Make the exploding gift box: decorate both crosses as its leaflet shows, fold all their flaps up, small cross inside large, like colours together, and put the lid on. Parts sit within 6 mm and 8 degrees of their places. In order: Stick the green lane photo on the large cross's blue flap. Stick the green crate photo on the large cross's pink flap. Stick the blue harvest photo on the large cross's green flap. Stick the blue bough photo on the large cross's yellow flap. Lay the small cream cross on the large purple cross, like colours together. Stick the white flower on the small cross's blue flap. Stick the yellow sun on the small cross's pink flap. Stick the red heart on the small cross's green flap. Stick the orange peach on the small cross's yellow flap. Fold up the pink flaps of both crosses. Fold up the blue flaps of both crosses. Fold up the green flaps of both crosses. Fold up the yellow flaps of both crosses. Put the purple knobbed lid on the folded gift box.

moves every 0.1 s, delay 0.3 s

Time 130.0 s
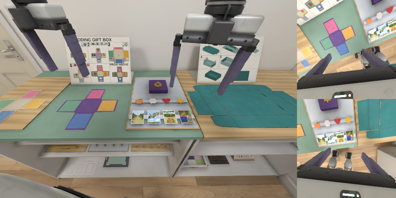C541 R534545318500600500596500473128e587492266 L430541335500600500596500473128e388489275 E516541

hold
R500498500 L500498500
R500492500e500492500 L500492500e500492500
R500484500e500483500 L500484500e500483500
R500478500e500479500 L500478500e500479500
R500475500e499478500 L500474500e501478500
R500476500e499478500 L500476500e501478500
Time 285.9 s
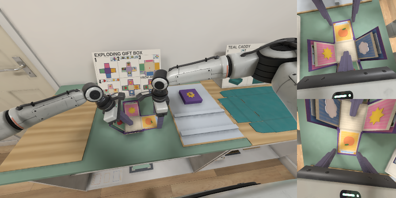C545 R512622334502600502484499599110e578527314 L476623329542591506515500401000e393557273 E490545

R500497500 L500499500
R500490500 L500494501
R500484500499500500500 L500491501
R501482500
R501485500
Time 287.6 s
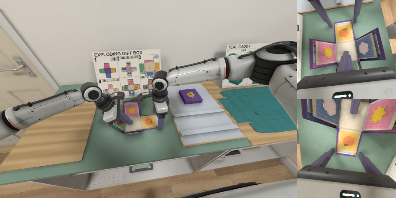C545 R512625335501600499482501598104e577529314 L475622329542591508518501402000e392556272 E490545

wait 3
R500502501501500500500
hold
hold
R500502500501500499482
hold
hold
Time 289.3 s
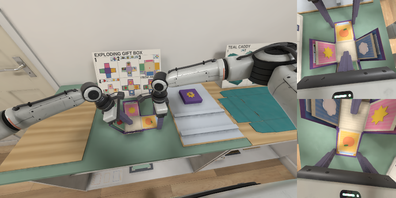C545 R511625335501600500483500598090e577529314 L475622329542591508518501402000e392556272 E490545

R499492500 L500505500
R498491500 L500506500
R499494500 L500505500
R499498500
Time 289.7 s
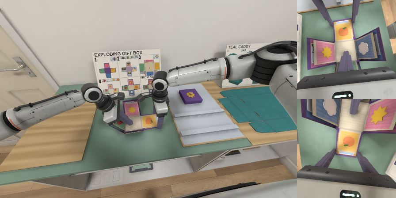C545 R512623335501600501483499599090e577528314 L475623329542591508518501402000e392557272 E490545

hold
hold
R500500500500499500490
hold
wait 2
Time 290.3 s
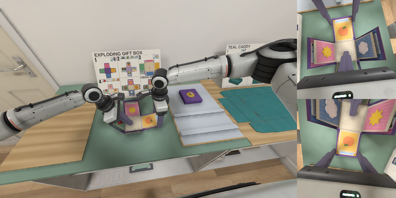C545 R511621335501600501483499599090e577527314 L475623329542590508518501402000e392557272 E490545

R499497500
R497492499 L500505500
R495487499
R493485499
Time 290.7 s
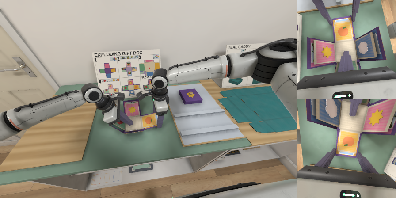C545 R511621335502600501483499599089e577527314 L475623329542590508518501402000e392557272 E490545

R490485498499500501500
R487484498e493490500
R485486497
R485489497
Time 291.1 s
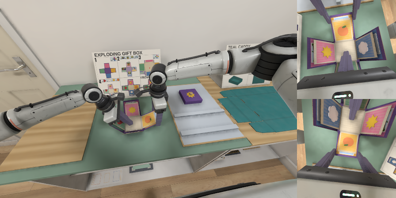C545 R508614335502600501483499598089e576524314 L475623329542590508518501402000e392557272 E490545

R486492497
R489494498
R493497499
R498500500
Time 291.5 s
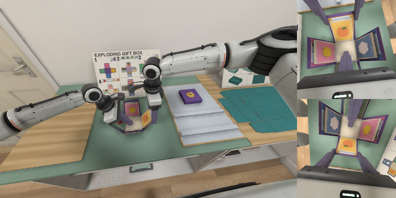C545 R502609334502600501483499598089e571521314 L475623329542590508517501402000e392557272 E490545

R506504501
R515510503
R516511503
R508507502
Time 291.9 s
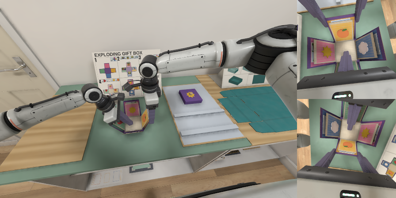C545 R502609333501600501483499599089e571521314 L475623329542590508517501402000e392557272 E490545

hold
hold
R499500501500500500539
hold
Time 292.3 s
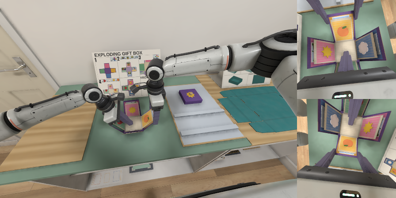C545 R506611334501600501483499598089e575523314 L475623329542590508518501402000e392557272 E490545

hold
R500501501
hold
hold
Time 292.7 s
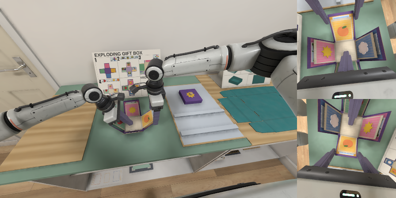C545 R506611334501600501483499598115e574523314 L475623329542590508518501402000e392557272 E490545

R503502501
R517509503
R532516502500500501500e527505494
R534518491e532503491
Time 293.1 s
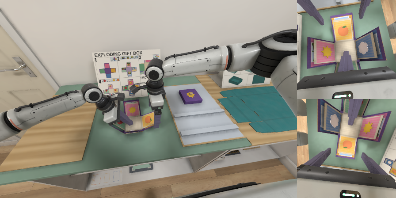C545 R506612334501600501483499598128e575523314 L475623329542590508518501402000e392557272 E490545

R528516478e527503491
R516513467499500500500e519501493
R506509463e510501496
R498502475
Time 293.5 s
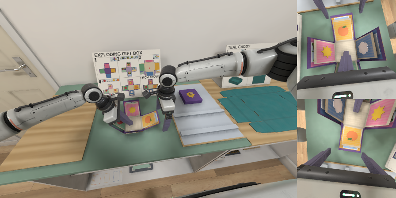C545 R520619330500600501483499598128e587525311 L475623329542590508518501402000e392557272 E490545

R493496490
R491488497
R490482498
R487479499
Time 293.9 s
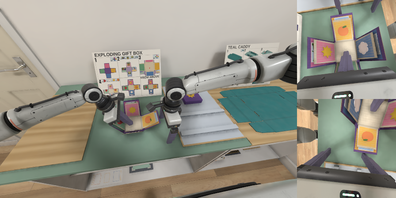C545 R520620319500600501483499598128e589524310 L475623329542590508518501402000e392557272 E490545

R484478498
R479479497
R474482496
R468489495e471490506
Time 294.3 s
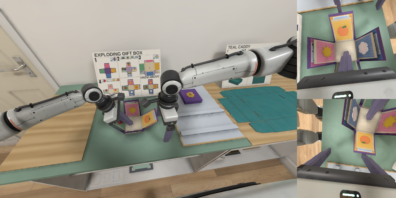C545 R514611318500600500483499599128e585520311 L475623329542590508518501402000e392557272 E490545

R463495494
R463499494
R465504495
R468509496
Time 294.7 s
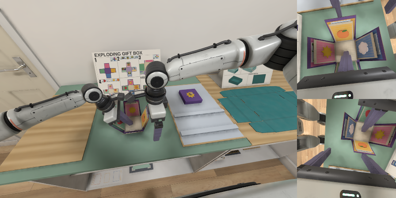C545 R500605315500600501483499599128e572517313 L475623329542590508518501402000e392557273 E490545

R472512496
R483508498
hold
R500501501
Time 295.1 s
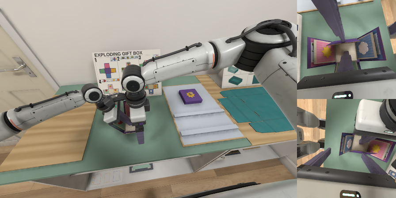C545 R486608313500600500483500599128e558520315 L475623329542590508518501402000e392557272 E490545

hold
hold
hold
hold
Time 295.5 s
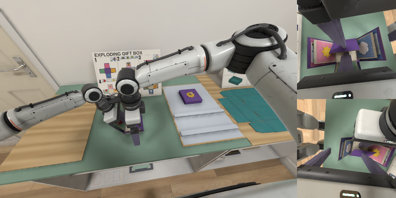C545 R485609313500600500483499599128e557521315 L475623329542590508518501402000e392557272 E490545

hold
R509495502
R519490503e520490498
R527490505e526490497
R531494506e531494496
R536499507e535498495
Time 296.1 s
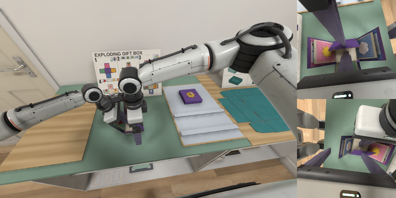C545 R489607313500600501483499599128e561519315 L475623329542590508517501402000e392557272 E490545

R539500507
R536493506 L500501500
R530486505 L499497500
R523486504500502499500 L497490499500499498500
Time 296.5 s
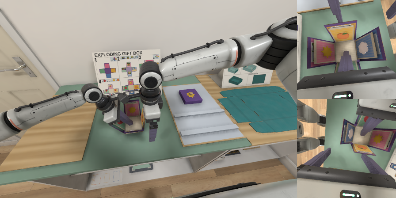C545 R505605316499600501483499599128e577517312 L475623329542590508517501402000e392557272 E490545

R521488505500505499500 L493481497501498497500
R529488514500510500500e525495487 L486468494501498495500
R537488526500514500500e528497485 L480456492502497492500
R538495540500515500500e522504489 L477453490502495490500
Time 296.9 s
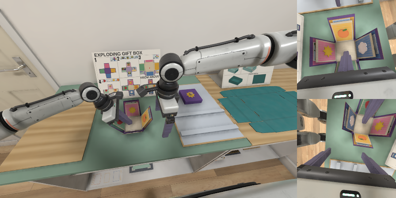C545 R516599318500600501486499599128e589516308 L474619328544589509519501402000e390556270 E490545

R536502550500515499500e514507494 L475459487503493488500
R535505554500516499500e505507499 L472479482506490483500
R534506554500516500500e501509502 L471499476508486479500
R534506553500516500500e497508504 L473509473509483477500
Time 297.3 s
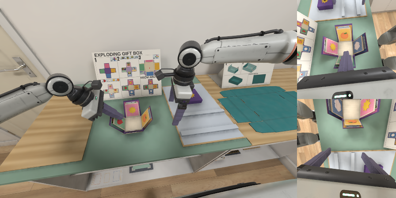C545 R532597335499600500508500600128e599516303 L464599324555582517527502404000e376550256 E490545

R533505552501516499500 L478511475508483478500
R525504540501512499500 L489511484506486487500
R515503526501507499500 L500509493503490495500
R511503520502505499500 L506507496501492498500
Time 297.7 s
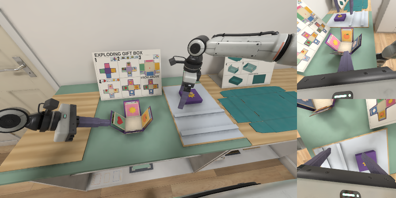C545 R547599359499600499533501594128e598520305 L452601312571557542550501413000e365548222 E490545

R511502519501505500500 L506507496501492498500
R511502518501505500500 L506507496501492498500
R511503517501506500500 L508506495501493498500
R512504514501505500500 L508506495502494498500
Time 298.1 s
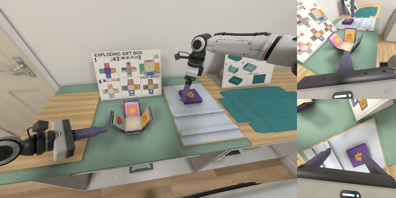C545 R554600369499600500542500591128e595522307 L453605310567551554562501422000e365547216 E490545

R512505510500504500500 L507505497502494498500
R512505509500504499500 L508504497501494498500
R512505509501505499500 L508504496501494498500
R512505509501505500500 L505505497502494498500e505517492
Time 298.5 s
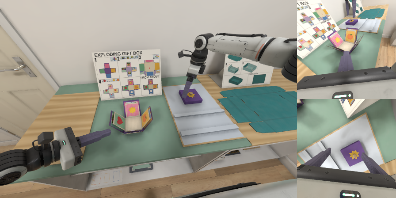C545 R559602375499600500549500587128e593525308 L457607308562548562570501429000e365550215 E490545

R512505509500504500500 L506505497502494499500e505517493
R511506509500504500500 L506504498502493499500e507521491
R513508507500505500500 L507504498503493497500
R516509505501505500500 L507505497503493497500
